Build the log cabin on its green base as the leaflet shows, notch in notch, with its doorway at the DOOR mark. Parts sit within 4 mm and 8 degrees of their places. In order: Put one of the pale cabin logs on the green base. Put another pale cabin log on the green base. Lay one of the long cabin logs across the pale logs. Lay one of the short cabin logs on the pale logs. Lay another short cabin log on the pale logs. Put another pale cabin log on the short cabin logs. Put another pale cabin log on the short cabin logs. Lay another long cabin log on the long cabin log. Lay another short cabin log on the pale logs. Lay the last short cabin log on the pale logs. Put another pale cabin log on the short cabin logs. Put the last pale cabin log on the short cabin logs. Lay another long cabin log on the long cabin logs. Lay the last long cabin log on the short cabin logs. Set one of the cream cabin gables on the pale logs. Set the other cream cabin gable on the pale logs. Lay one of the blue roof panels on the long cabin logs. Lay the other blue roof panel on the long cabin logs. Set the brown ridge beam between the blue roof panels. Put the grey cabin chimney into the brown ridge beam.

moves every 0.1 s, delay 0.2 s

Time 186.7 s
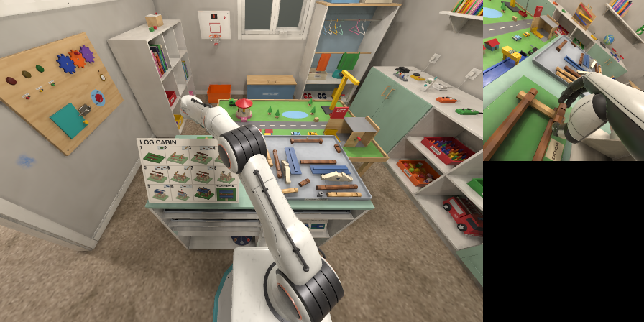C548 R481651415500600500600500497052t521530676i534603678m509603677r486560580l469560573e501565324 E500548

R501498500
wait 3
R501504498501501500500
R501510497
R501511498
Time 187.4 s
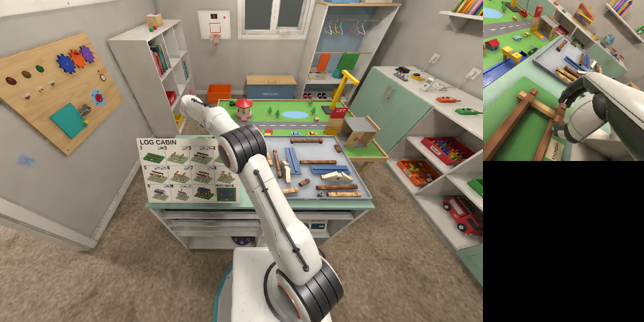C548 R481651415500600500600500497052t521530676i534603678m509603677r486560580l469560573e501565324 E500548

R501508499
R501504499
hold
hold
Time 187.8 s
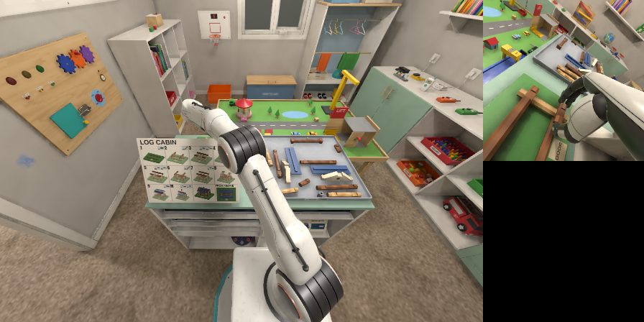C548 R481655415500600501600500496052t521530676i534603678m509603677r486560580l469560573e500566324 E500548

Rt500504500i500498500m500498500
Rt499500500i500499500m500499500
Rt500499500i500501500m500501500
Rt500499500i500502500m500502500
Rt500498500i500503500m500503500
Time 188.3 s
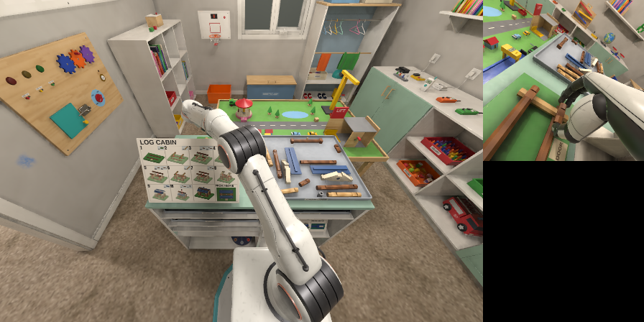C548 R481655415500600501600500496053t521529677i534604678m509604678r486560580l469560573e500566324 E500548

Rt500497500i500503500m500503500
Rt500496500i500503500r500499501l500499501
Rr500500505l501497504
Rm500501500r500499505l502496506
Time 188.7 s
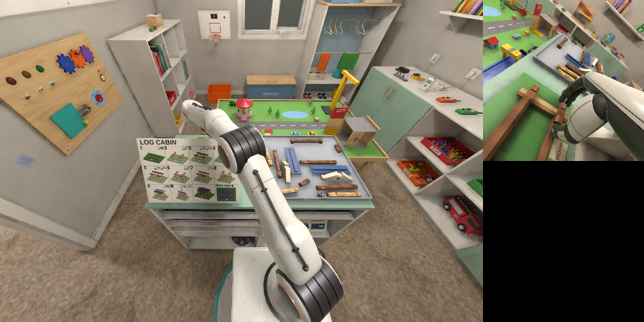C548 R481656415500600501600500496059t521527677i534607678m509607678r486560580l469560573e500566324 E500548

Rr500498510l500499505
Rr500498507l500499504
Rr500499506
Rr500500503l501500502
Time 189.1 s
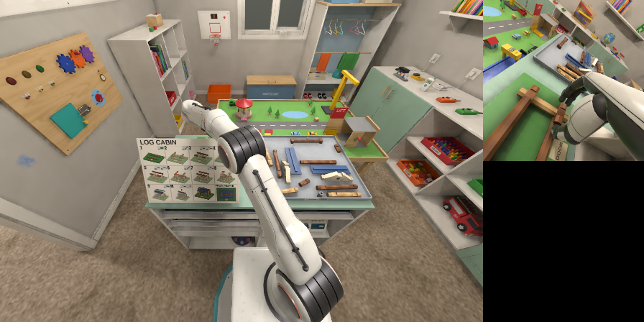C548 R482656415500600501600500496063t521524677i534608678m509608678r486557589l469556579e500566324 E500548

Rl501500502
R501495499r500500502l501500502
R501489499r500500501l500500503
R501485500l500500502
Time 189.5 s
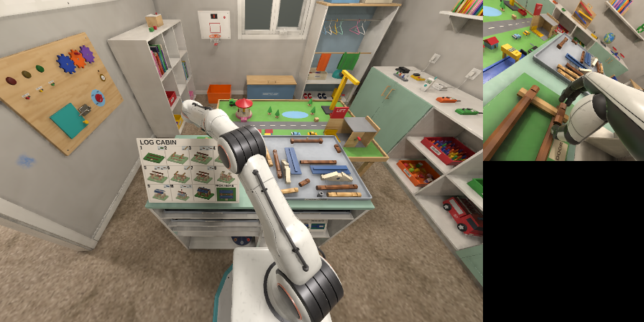C548 R482656415500600501600500496063t521524677i534608678m509608678r486557593l469556582e500566324 E500548

R501484500
R501488499
R501494499
hold
